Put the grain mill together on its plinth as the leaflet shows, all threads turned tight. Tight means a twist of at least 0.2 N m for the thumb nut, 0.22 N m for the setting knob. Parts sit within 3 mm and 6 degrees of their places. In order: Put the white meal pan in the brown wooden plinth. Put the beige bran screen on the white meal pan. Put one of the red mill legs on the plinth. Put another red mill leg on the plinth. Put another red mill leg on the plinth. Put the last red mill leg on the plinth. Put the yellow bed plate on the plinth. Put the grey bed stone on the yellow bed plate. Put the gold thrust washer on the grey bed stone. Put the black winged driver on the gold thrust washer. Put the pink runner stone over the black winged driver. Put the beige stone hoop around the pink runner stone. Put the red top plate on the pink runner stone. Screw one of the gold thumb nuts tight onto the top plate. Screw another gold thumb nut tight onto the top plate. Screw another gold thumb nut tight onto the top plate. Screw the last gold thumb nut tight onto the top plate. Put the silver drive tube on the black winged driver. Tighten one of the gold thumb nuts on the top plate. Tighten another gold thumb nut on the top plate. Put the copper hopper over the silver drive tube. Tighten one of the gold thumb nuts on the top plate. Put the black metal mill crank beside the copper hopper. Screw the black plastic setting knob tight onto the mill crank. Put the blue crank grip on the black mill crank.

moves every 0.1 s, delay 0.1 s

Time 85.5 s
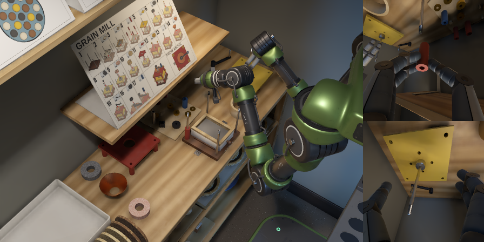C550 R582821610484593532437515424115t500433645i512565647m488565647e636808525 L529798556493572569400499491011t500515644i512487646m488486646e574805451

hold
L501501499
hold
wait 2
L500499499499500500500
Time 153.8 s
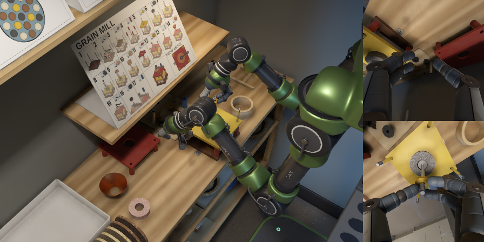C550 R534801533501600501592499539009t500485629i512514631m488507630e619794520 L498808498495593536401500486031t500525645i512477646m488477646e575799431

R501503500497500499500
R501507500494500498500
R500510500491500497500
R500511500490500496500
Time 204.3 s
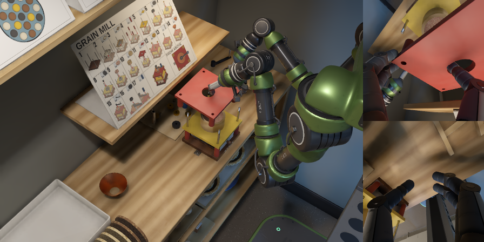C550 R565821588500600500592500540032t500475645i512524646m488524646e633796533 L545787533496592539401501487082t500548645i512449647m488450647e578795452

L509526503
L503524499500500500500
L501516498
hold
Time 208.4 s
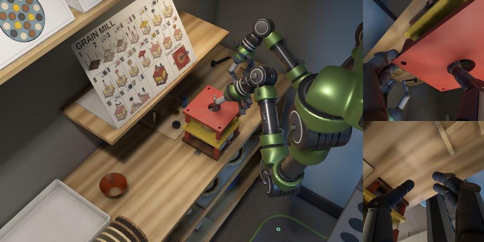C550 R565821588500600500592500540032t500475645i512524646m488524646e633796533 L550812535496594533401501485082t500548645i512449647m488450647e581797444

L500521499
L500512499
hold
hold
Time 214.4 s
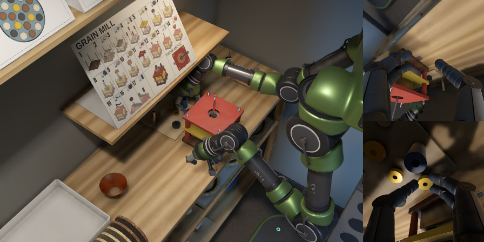C550 R512847564500599483597504523016t500484644i512517646m488517646e604784536 L522821480496594534401501485038t500528645i512473647m488473647e601797408

R533491516497503513500 Lt500498500i500502500m500502500
R540486514497503513500 Lt500496499i500504499m500504499
R546477511498502511500 Lt500500501i500501500m500501500
R549469508499501508500 Lt500496499i500503499m500503499
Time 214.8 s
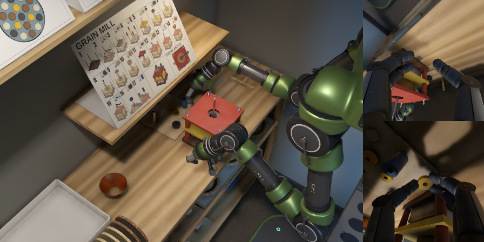C550 R524842570483596480596520519016t500484644i512517646m488517646e620792534 L522821480496594534401501485030t500524645i512477646m488477646e601797408

R548461502500499504500 Lt500501501i500499501m500499501
R545457496500497500500
R540454489501494497500
R535453482501492496500 Lm500499500
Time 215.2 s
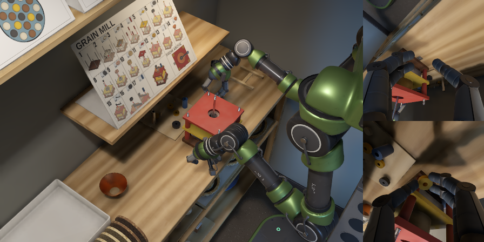C550 R537831570480596479595524521016t500484644i512517646m488517646e629795530 L522821480496594534401501485032t500525646i512476647m488476647e601797408

R530453474502490495500
R525453467503489494500
R520454459504486494500
R515456453505485493500
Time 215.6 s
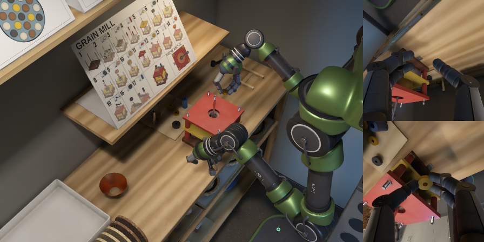C550 R548813560488598481592518534016t500484644i512517646m488517646e632797527 L522821480496594534401501485032t500525646i512476647m488476647e601797408

R508461446506483493500
R500466440507481493500
R490473438507480494500
R481480439508479495500
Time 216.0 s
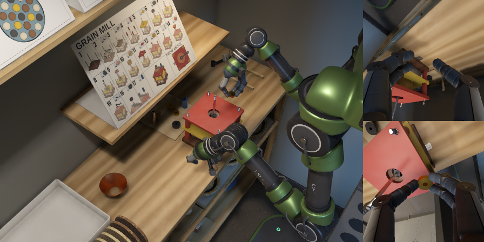C550 R550803544498599487586509551016t500484644i512517646m488517646e630797525 L522821480496594534401501485032t500525646i512476647m488476647e601797408

R471487441509478496500
R463494444510477496500
R456501450511476496500
R451507459511475497500
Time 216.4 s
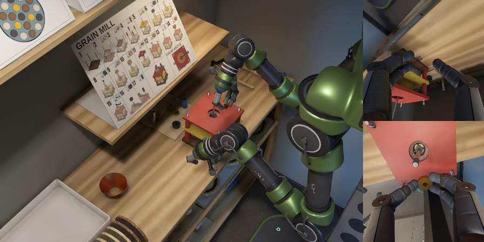C550 R540799525505600499570498571016t500484644i512517646m488517646e619794521 L522821480496594534401501485032t500525646i512476647m488476647e601797408

R447514469512471497500t500512496i500488496m500487495
R443520478513468498500
R443523486513466498500
R446524492512466498500
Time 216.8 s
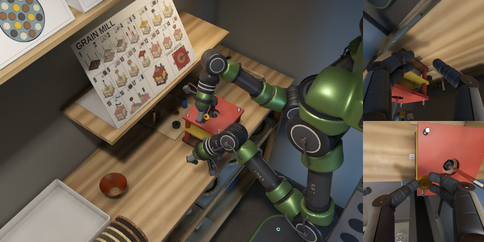C550 R522804515507599515542483589016t500483645i512516646m488517646e604787517 L522821480496594534401501485032t500525646i512476647m488476647e601797408

R451523496512466498500
R456522498512466498500
R462520498512465498500
R467518498512464498500
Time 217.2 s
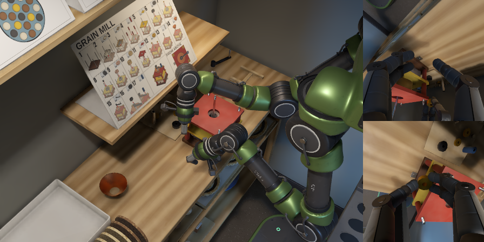C550 R505812514501595531505469595016t500483645i512516646m488516646e590778513 L522821480496594534401501485032t500525646i512476647m488476647e601797408

R472516497512464499500
R475514496511463499500
R479512496511463499500
R481510497510462499500
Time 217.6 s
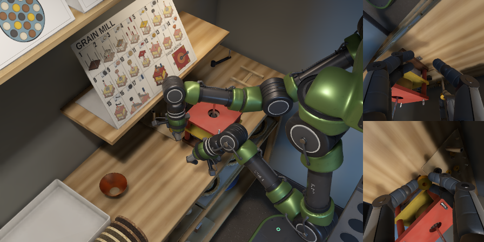C550 R493818513486589542461456581016t500483645i512516646m488516646e581769508 L522821480496594534401501485032t500525646i512476647m488476647e601797408

R485509497509462500500
R486508499509462500500
R489507500508462499500
R490505501508462499500
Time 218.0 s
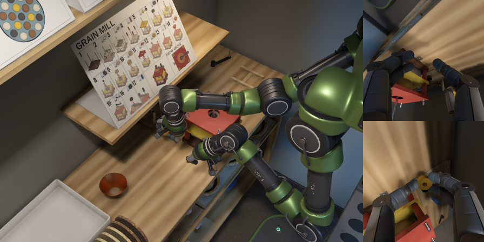C550 R488821512470585542434449555016t500483645i512516646m488516646e580768506 L522821480496594534401501485032t500525646i512476647m488476647e601797408

R492503503507461498500
R493502504507461498500
R495500506507461497500
R498499507507461496500
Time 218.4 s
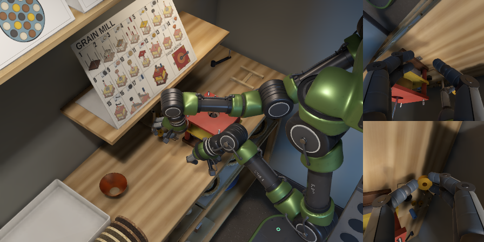C550 R484822513454583532416448517016t500483645i512516646m488516646e581769506 L522821480496594534401501485032t500525646i512476647m488476647e601797408

R501496508507460495500
R503493508508461494500
R506491508508462494500
R510490509509463493500
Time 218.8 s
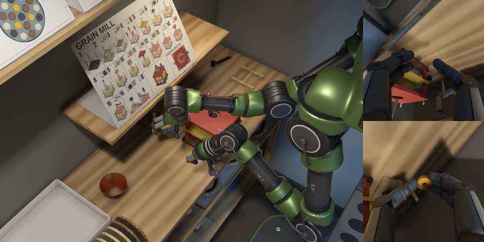C550 R484821515448584516416453473016t500483645i512516646m488516646e584772507 L522821480496594534401501485032t500525646i512476647m488476647e601797408

R514487509509463493500
R518485510510463492500
R523481511510463491500
R527479513511463489500
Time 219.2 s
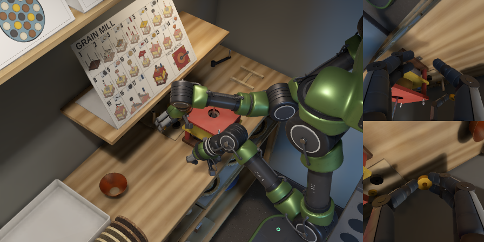C550 R488817518451587503432465435016t500483645i512516646m488516646e588776509 L522821480496594534401501485032t500525646i512476647m488476647e601797408

R533475515512463487500
R538473518514463486500
R541473521514465483500
R541477523513468482500
